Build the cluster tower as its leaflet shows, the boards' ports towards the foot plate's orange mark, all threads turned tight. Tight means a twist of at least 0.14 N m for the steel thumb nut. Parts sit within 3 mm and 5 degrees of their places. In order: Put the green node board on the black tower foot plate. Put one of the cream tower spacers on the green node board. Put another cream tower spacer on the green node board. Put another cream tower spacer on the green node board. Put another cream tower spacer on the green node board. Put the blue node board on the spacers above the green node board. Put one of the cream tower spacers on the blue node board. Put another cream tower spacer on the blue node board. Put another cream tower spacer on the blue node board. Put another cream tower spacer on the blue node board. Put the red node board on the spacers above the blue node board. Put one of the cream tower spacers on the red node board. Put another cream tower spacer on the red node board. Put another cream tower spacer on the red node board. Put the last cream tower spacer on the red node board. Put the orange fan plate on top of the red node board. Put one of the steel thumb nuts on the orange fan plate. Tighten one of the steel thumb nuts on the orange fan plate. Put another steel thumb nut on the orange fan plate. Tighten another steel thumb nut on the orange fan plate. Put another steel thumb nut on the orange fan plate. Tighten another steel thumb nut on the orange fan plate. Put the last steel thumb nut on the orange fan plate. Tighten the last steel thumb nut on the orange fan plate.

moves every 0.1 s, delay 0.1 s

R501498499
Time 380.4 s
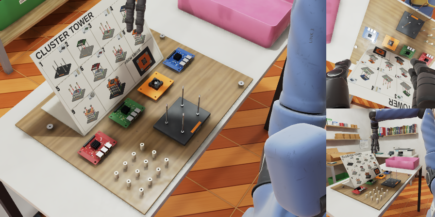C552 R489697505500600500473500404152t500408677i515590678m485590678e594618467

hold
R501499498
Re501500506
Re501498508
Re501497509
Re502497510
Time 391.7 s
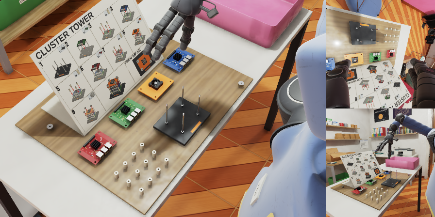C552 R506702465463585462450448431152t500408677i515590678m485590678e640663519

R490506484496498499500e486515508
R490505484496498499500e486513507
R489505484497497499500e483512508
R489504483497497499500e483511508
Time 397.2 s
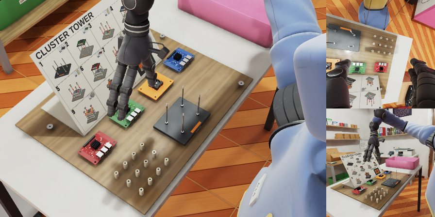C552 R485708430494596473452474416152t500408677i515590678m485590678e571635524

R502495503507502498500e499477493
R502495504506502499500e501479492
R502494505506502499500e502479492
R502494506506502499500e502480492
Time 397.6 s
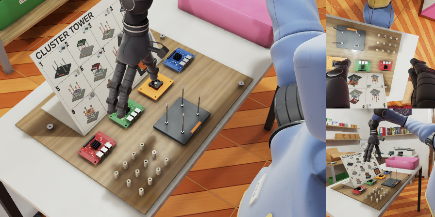C552 R485706432496598482449482416152t500408677i515590678m485590678e570624520

R502494506506503499500e502481492
R503494506506503499500e503482492
R503494506505502499500e504483492
R503494506505502499500e505484493
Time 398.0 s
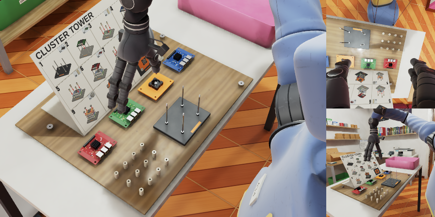C552 R486704436497599489446490417152t500408677i515590678m485590678e571615516

R503494506505503499500e504485493
R503495505504503499500e505488494
R502495505503502500500e506490495
R502495505503502500500e505491495
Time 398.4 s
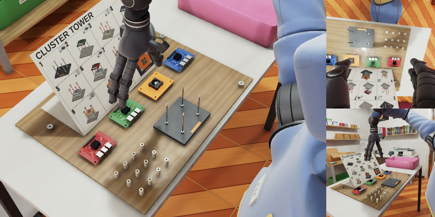C552 R487703439498600495442494419152t500408677i515590678m485590678e573609513

R503495504503502500500e503493495
R502496502503501500500e503495497
R502497501502501500500e503497498
R502498501e503499499
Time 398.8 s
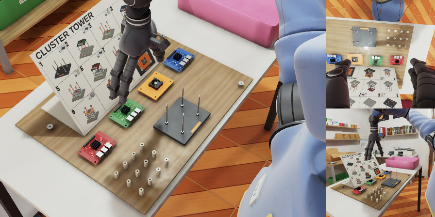C552 R488702441498600499440498420152t500408677i515590678m485590678e574605511

R501498501501501500500
hold
R501498498
hold
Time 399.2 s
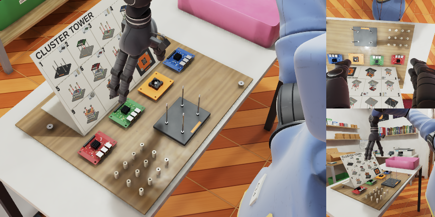C552 R488701441498600499440498420152t500408677i515590678m485590678e574604510

hold
hold
R500499498
R499499497500499500500 B500500498
R498499496 B500500497
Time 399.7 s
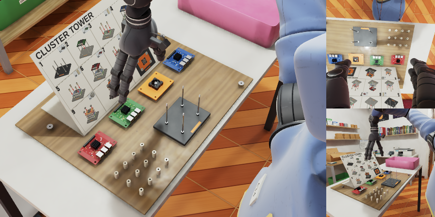C552 R488701441498600499440498420152t500408677i515590678m485590678e574604510

R497498496500499500500 B500500496
R496498495500499500500 B500500494
R496499494500499500500 B500500493
R495499493500498500500 B500500492
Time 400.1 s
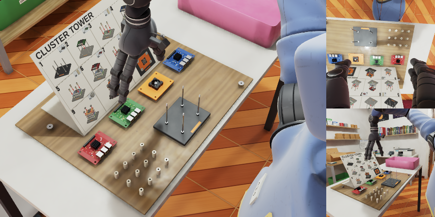C552 R488701441498600499440498420152t500408677i515590678m485590678e574603509

R493499492500498500500 B500500491
R492499491500498500500 B500500489
R492498490500498501500 B500500488
R491498489500497501500 B500500487
